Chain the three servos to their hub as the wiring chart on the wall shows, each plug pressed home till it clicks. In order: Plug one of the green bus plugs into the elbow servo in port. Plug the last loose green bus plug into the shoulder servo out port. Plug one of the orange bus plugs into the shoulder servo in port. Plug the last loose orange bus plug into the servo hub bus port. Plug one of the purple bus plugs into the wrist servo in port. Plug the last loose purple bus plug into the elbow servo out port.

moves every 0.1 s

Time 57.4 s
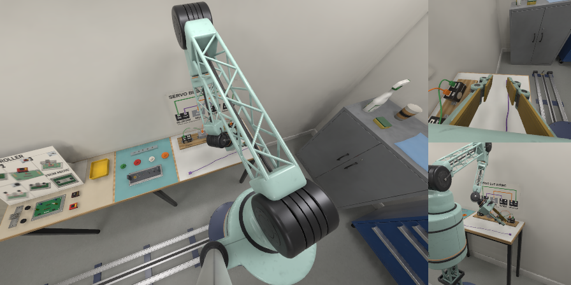C558 R556713385565563542539520410044e478552399 E483558

R526531497486495481500
R520531499490497486500
R513528501494500492500
R507520501
R503510500499500499500
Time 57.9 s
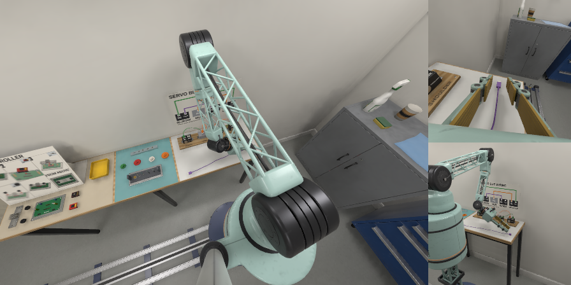C558 R564726385575556536543500410044e480573404 E483558

R501503500
hold
hold
R503507501
R505514503500501500489
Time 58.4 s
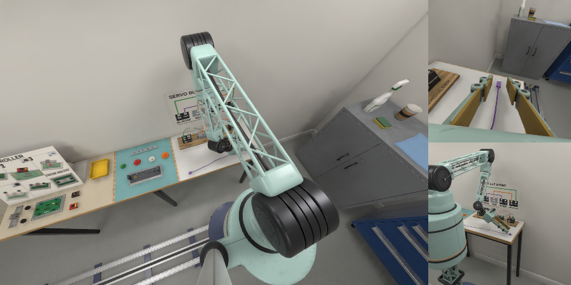C558 R565728385574556536544500410044e481575405 E483558

R507516503
R505513503
R504511502
R504510502
R503506501
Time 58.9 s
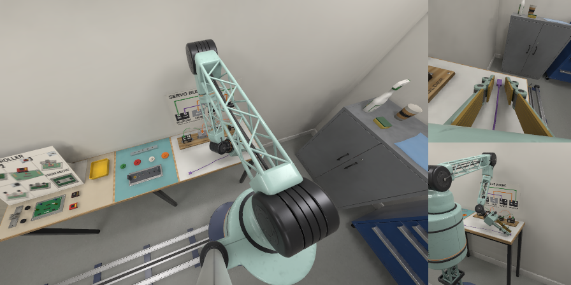C558 R567735386575556535543500410033e484582407 E483558

hold
hold
R500499500500500500467
hold
hold
hold
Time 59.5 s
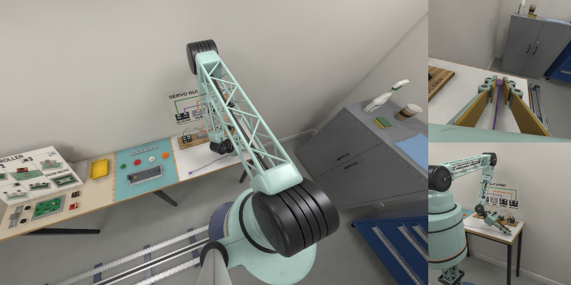C558 R567735387575556535543500410015e485582407 E483558

hold
hold
R499498500
R497488499
R495477498
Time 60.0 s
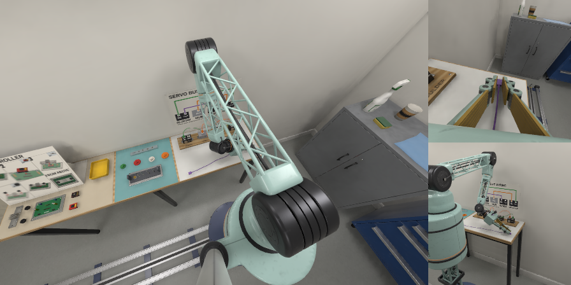C558 R567731386575556536543500410014e484580407 E483558

R495474497
R496478497500501500500
R498487499
hold
hold
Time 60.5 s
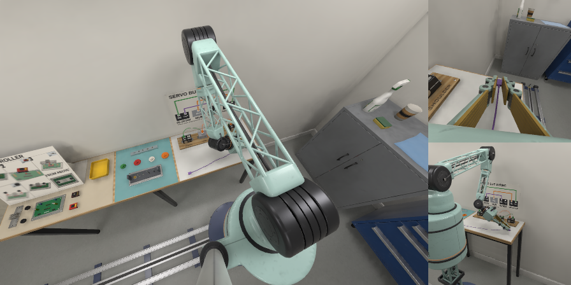C558 R565723385575557535542500409014e482570405 E483558

hold
hold
hold
R495489502502500502500
R489478504505500505500
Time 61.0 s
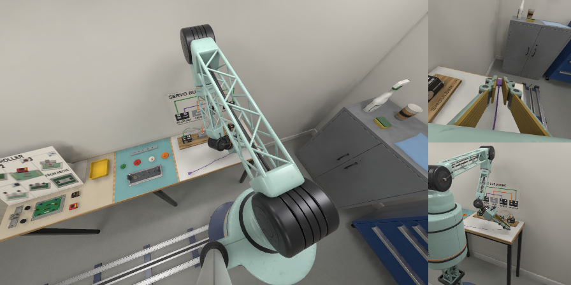C558 R564720386574557537543503410014e482568404 E483558

R484471505509502511500
R482471508513505516500
R480473510515508519500
R478475512516509522500
R476478514516509523500
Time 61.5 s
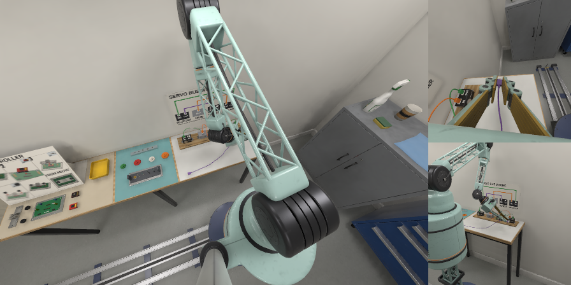C558 R553706391559567545525538411014e484544398 E483558

R474480516515509524500
R472482519515510524500
R471484521514511524500
R470486522513510525500
R469487522512510526500
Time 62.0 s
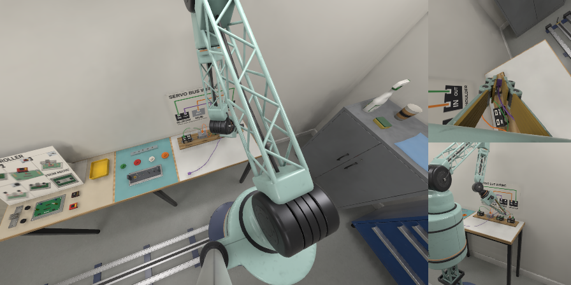C558 R537697401539575554485563424014e491523392 E483558

R469490521510510527500
R469492518509510527500
R470494515507511528500
R471497511505511528500
R474500507502512528500
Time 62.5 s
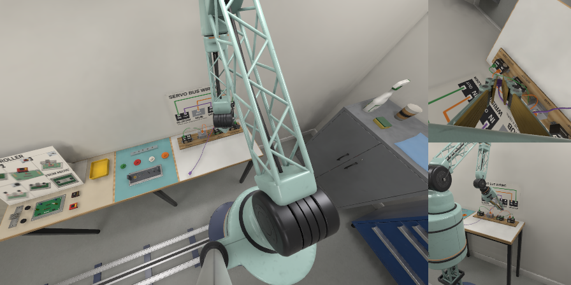C558 R521694409516579559441555441014e498513388 E483558

R475503504500512528500
R477507505499512528500
R477510508499513528500
R478514510497513527500
R480518511496513525500
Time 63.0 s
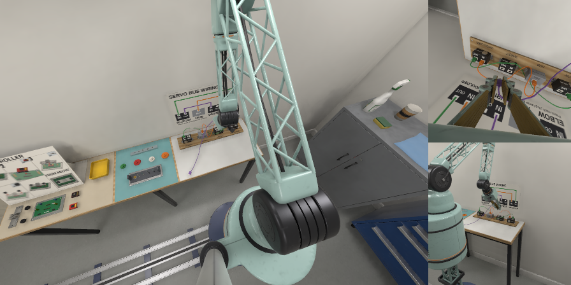C558 R509698413493582557410519462014e507514392 E483558

R482526511496510521500
R484533511496505515500
R490531508497501508500
R495524504
R498513502
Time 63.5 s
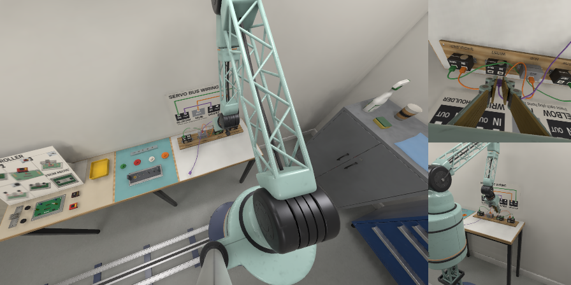C558 R503712417483583554405501468014e511527400 E483558

R500505501
hold
hold
hold
R500506500500501500500
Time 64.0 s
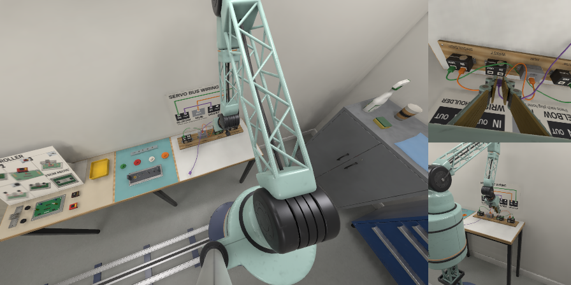C558 R503713417483583554405501468014e511529401 E483558

R500511499500501501500
R500512500500501501500
R501508500
R500505500
R500505500
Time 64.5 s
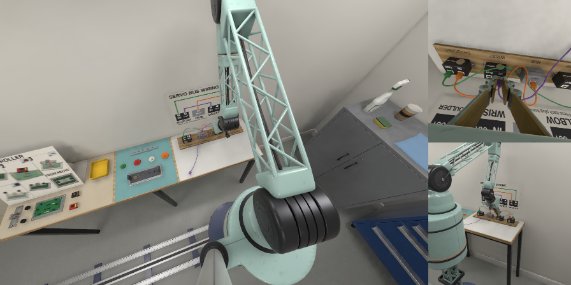C558 R503718416483582554405500469014e511534403 E483558

R500504500
R500504500
R500506500
R500507500
R500508500
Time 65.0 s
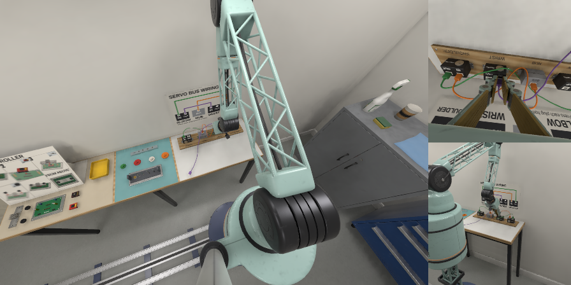C558 R503720417482582554405500469014e511537404 E483558

R500508500
hold
hold
R500504501
R500501501
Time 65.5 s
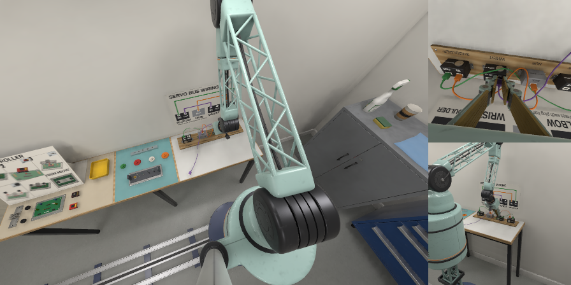C558 R503720417482582554405500469014e511538405 E483558

R500500501
hold
R500500500
hold
hold
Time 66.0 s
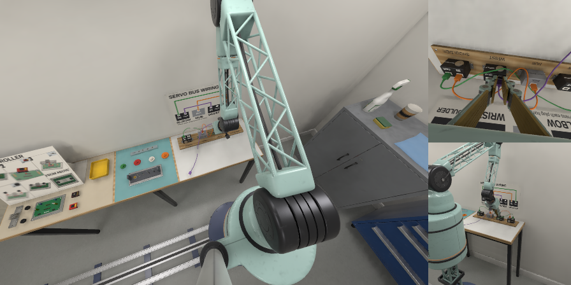C558 R503720416483582554405500469014e511537404 E483558

R500500501499500500515
R500500500500500500512
R500500500500500500500
hold
R501496498
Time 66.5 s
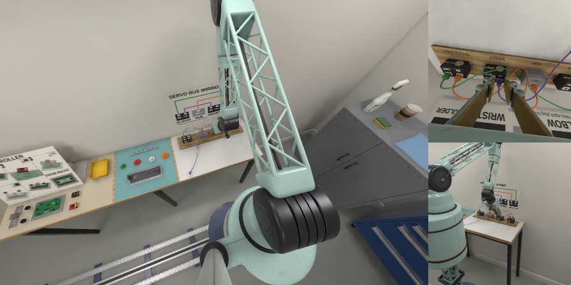C558 R503720416483583553405500469027e511536404 E483558

R503488493
R503480488499500499500
R503476487
R499474485496502497500
R493472481491503495500
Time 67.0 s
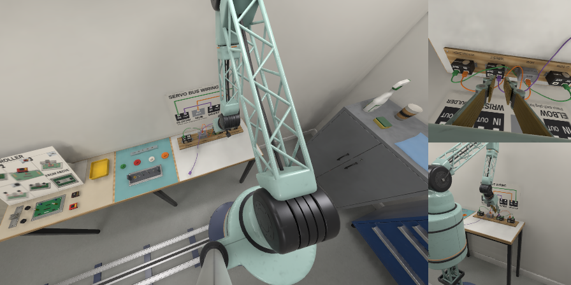C558 R504708409486585550404501471027e510525398 E483558

R486470475487503493517
R479474467483505492500
R472479460480506492500
R466484453477507494500
R464490449475508496500
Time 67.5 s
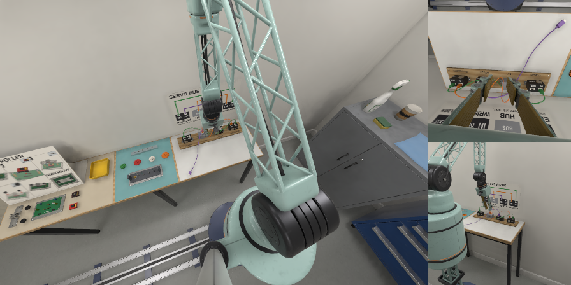C558 R491697390499598522402503480044e492498375 E483558

R466497454476508498500
R469502459478508500500
R473505463478508501500
R472507464476509502500
R468509465474511504500
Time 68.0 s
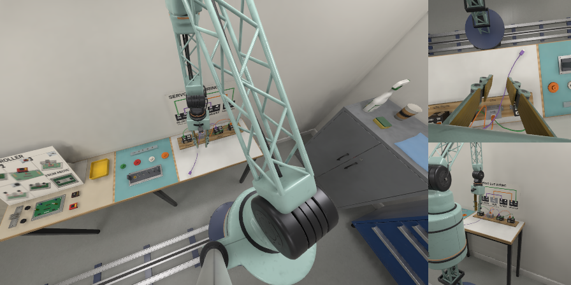C558 R475699367500599483400500496044e481497370 E483558

R471515464472513505500
R475519468472514506500
R479521472473515507500
R482523475474516508500
R486525479475516508500
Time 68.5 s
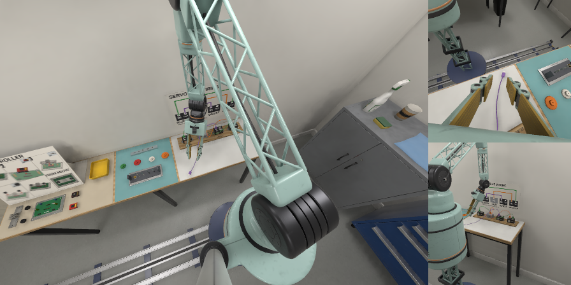C558 R463710351485581443403498523044e481521386 E483558

R489527482476516508500
R491529484479515507500
R492530485482513506500
R494527489488508505500
R496522493494504503500
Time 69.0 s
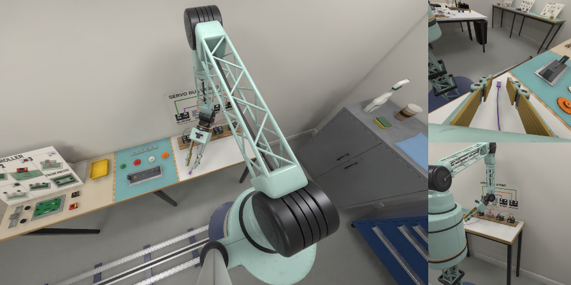C558 R459724344467558426409501541044e487555403 E483558

R498512497498502502500
R499505499
hold
hold
R499507496
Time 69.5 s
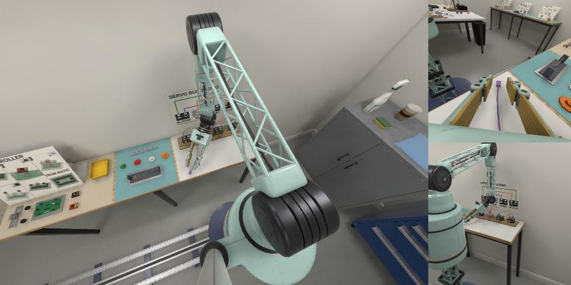C558 R458727343465557426409500542044e488560405 E483558

R497513492500499500489
R496515491
R497513494500499500500
R498511495
R498510496
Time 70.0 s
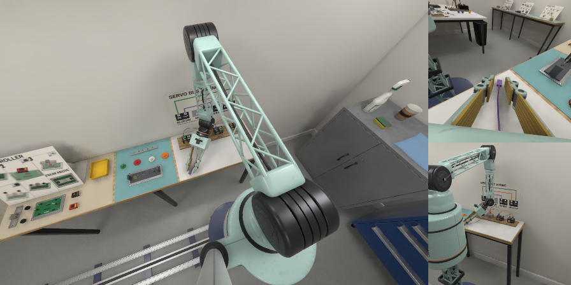C558 R457734339467557425409500541033e484567405 E483558

R499506497
hold
hold
R500500500500500500467
hold
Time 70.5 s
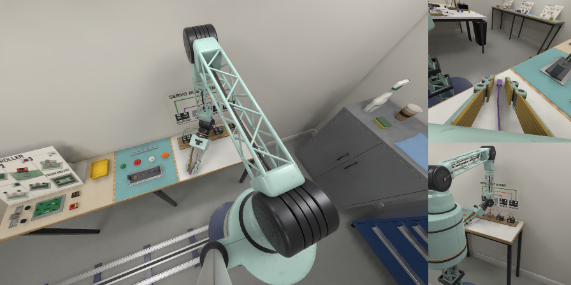C558 R457735339466557425409500541031e484568405 E483558

hold
hold
hold
hold
R500497501
R501487503
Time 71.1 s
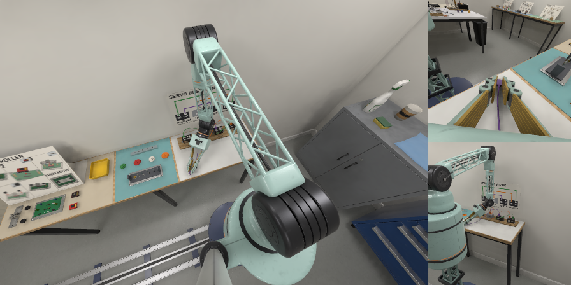C558 R457734339466557425409500541014e484568405 E483558

R502477505
R503474505
R502478504
R501487503
hold
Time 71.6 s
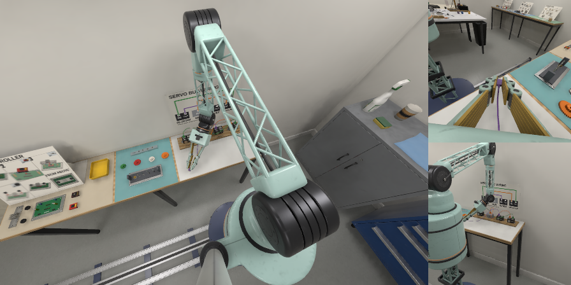C558 R458723341466558426409500541014e486557403 E483558

hold
hold
R499488503503498500500
R498477506507497499500
R497471510513493497500
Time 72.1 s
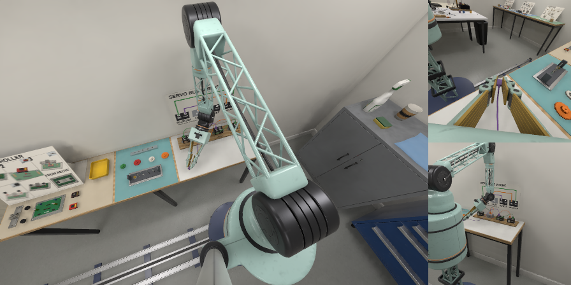C558 R457719342468560427408498539014e486550401 E483558

R495472512517490496500
R494473515520487495500
R493474516523486494500
R493475519525486494500
R493476520526487495500
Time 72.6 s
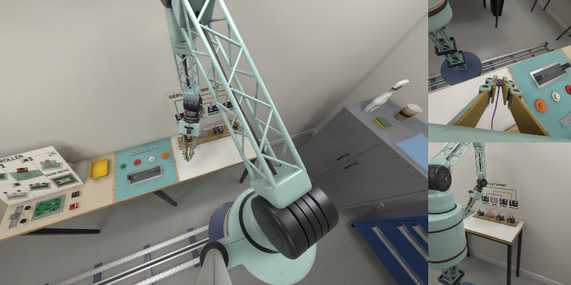C558 R455704351486585450402494518014e474515379 E483558

R494477523526487496500
R494479525527487496500
R494482528527488497500
R495485531528489498500
R496489535529489499500
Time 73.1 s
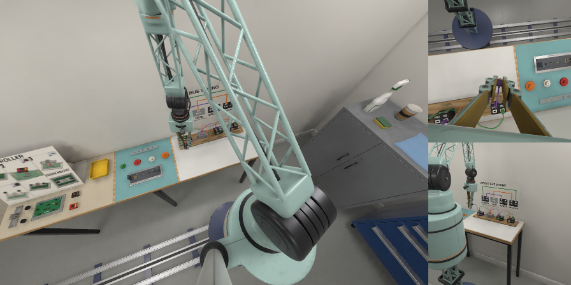C558 R452694365496600492400495494014e467493357 E483558

R496493537529489500500
R498502536528490501500
R497506539528491503500
R498512538526492503500
R498519535523493505500
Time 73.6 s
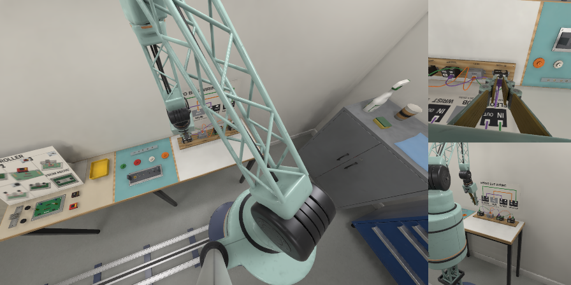C558 R451694386490593536403500475014e459498355 E483558

R498525531521494506500
R498530526516496505500
R498535521510498504500
R499533514
R499526507
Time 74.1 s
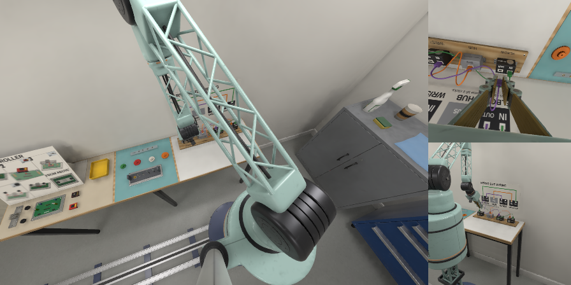C558 R450709398481582555405499468014e452524370 E483558

R500514501
R500506500
hold
hold
R500506500500501499500
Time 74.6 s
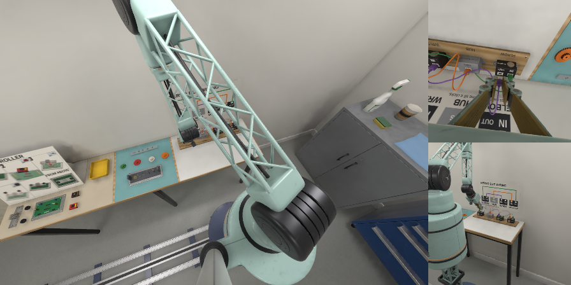C558 R450713399481581555405499468014e450529372 E483558

R500510499
R499511499500501499500
R500509500
R500506500
R500504500
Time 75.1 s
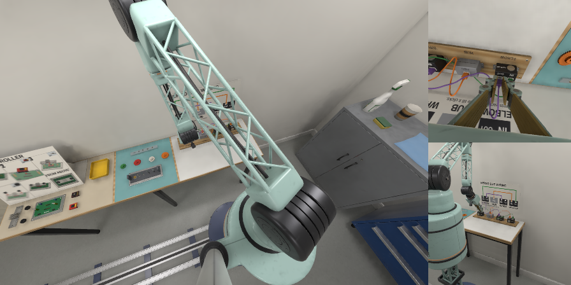C558 R450718399483582555405501470014e448534372 E483558

R500503500
R500504500
R500506500
R500507500
R500509500
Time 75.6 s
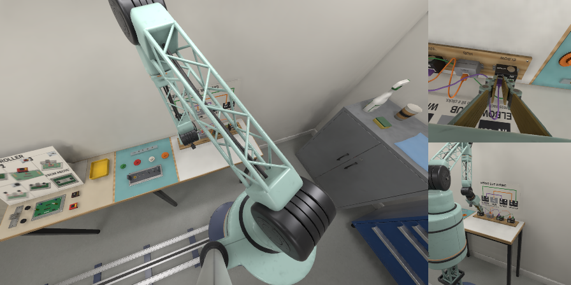C558 R450719399483581556405501470014e447536373 E483558

R500508500
R500506500
hold
R500503500
R500500500
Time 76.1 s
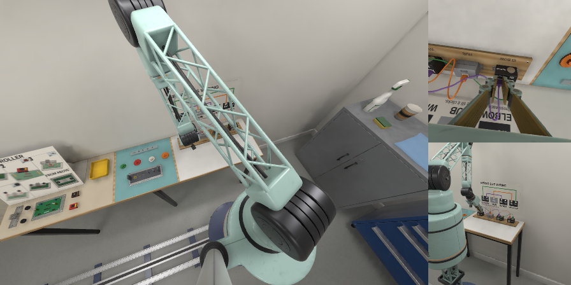C558 R450720399483581556405501470014e446537373 E483558

hold
R500499500
hold
hold
R500499500500500500514
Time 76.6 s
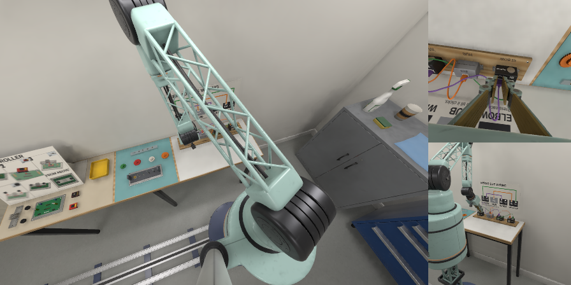C558 R450720399483582555405501470014e447536373 E483558

R500499500500500500512
hold
hold
hold
hold
R501496497
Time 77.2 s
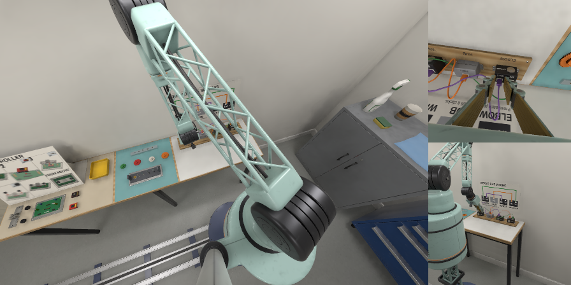C558 R450720399483582555405501470027e447536373 E483558

R502489492
R503482488499500499500
R503479486
R501475482498501499540
R500469476498502498540
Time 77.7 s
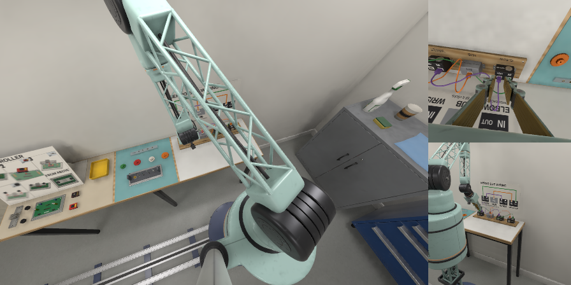C558 R451710392484583554405501470027e447525367 E483558

R497463473498502498540
R495461470498501499540
R493463470498500499539
R491467472498500499500
R490474477
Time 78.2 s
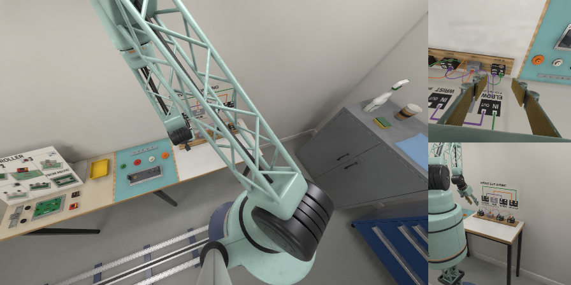C558 R448691377485584552404501471079e445503348 E483558

R492480483499499500500
R494487489
R497495496499499500500
hold
hold
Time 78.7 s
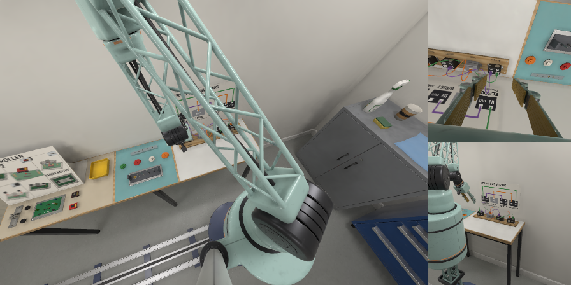C558 R445685372485585551405501470079e446496340 E483558

hold
hold
hold
hold
hold
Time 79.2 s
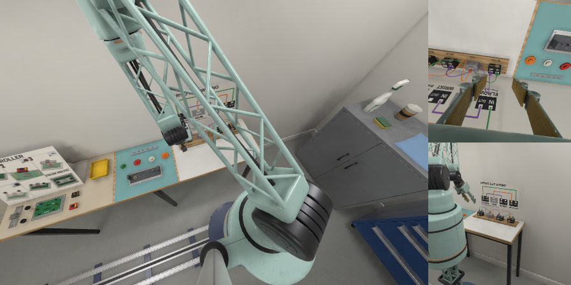C558 R445685372485585550405501470079e446496340 E483558

hold
hold
hold
hold
hold
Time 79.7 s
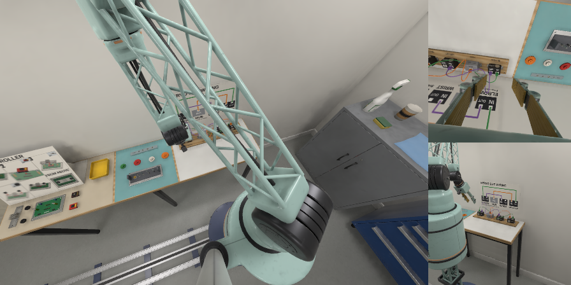C558 R445685372485585550405501470079e446496340 E483558

done
